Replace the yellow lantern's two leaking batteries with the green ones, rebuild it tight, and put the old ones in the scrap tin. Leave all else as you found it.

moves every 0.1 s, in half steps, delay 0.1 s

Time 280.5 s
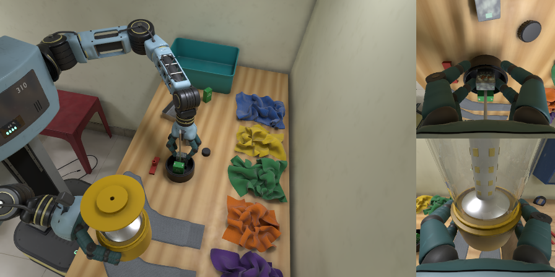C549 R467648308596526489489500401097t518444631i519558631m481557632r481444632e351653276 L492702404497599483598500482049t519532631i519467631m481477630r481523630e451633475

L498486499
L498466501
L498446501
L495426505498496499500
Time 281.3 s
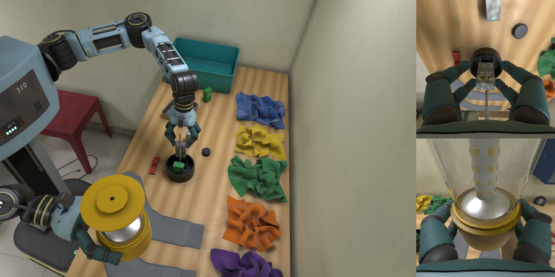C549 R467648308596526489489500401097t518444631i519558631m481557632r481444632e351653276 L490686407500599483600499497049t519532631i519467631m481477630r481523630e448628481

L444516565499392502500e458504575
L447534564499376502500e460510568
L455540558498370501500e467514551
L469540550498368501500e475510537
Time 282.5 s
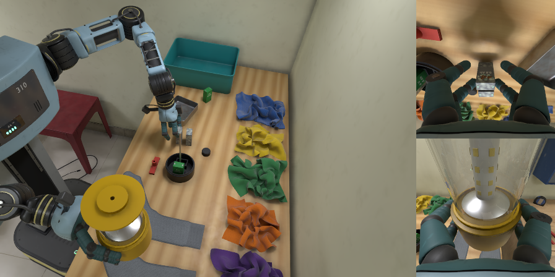C549 R467648309596526489489500401097t518444631i519558631m481557632r481444632e351653276 L482702428517599499503501600049t519532631i519467631m481477630r481523630e439633496

L498504501
hold
hold
Lm500495500r500505500
Lm500487500r500513500
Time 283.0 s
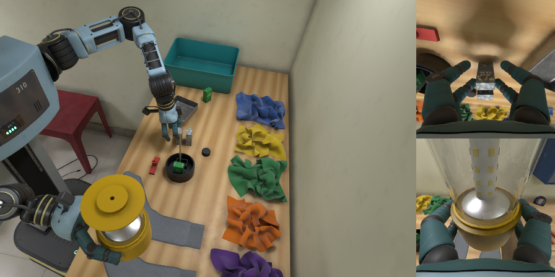C549 R467648309596526489489500401097t518444631i519558631m481557632r481444632e351653276 L482703428517599499503501600049t519532631i519467631m481476631r481523630e439633496

Lm500486500r500514500
Lm500486500r500514500
Lm500496500r500504500
Lm500501500r500499500
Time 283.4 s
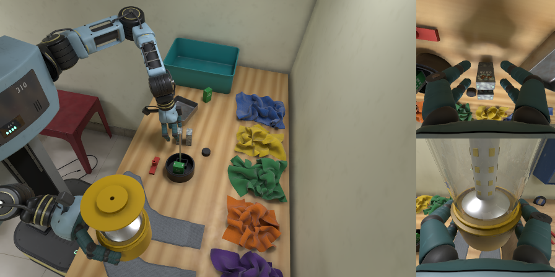C549 R467648309596526489489500401097t518444631i519558631m481557632r481444632e351653276 L482703428517599499503501600049t519532631i519467631m481464631r481536631e439633496

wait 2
Rt501535500i499453498m499458498r499542498
Ri499453498m499458498r499542498
Ri499453498m499458498r499542498
Ri499453498m499458498r499542498
Ri499453498m499458498r499542498
hold
L498494501
L496482501500498500500
L501462504500488500500
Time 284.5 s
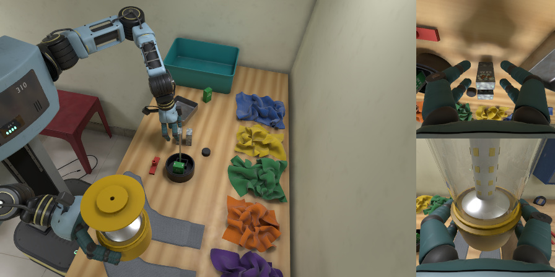C549 R467648309596526489489500401097t519444631i519558631m481557632r481444631e351653276 L482702428517598499503501600049t519532631i519467631m481465631r481535631e439633496

L511442512500472500500
L530432527500444500500e502478492
L551434546500414500500e506474487
L566446569500390500500e506476487
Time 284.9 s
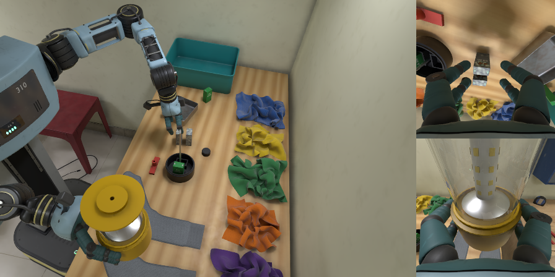C549 R467648309596526489489500401097t519444631i519558631m481557632r481444631e351653276 L486692432517599504476501597049t519532631i519467631m481465631r481535631e438630496

L572460589500374500500
L571474609500366500500
L566486627502362499500
L563496638502362499500
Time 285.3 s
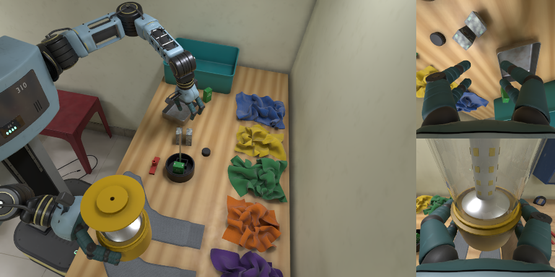C549 R467648308596526489489500401097t519444631i519558631m481557632r481444631e351653276 L498687449509599513416500554049t519532631i519467631m481465631r481535631e439628495

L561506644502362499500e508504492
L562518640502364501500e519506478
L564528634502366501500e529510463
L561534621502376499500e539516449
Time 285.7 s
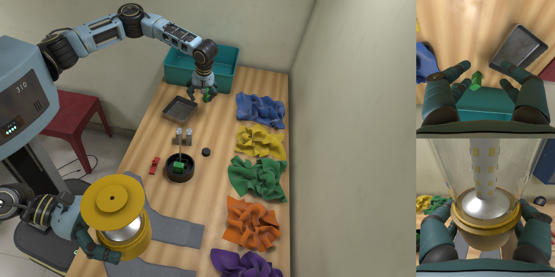C549 R467648309596526489489500401097t519444631i519558631m481557632r481444631e351653276 L509689472495599515402498478049t519532631i519467631m481465631r481535631e441630493

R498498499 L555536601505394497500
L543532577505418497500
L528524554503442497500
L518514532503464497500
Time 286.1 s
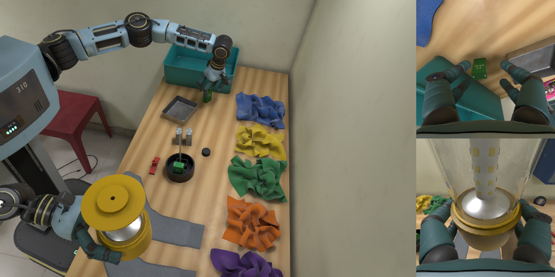C549 R467648309596526489489500401097t519444631i519558631m481557632r481444631e351653276 L517694486487598512427498431049t519532631i519467631m481465631r481535631e448634483

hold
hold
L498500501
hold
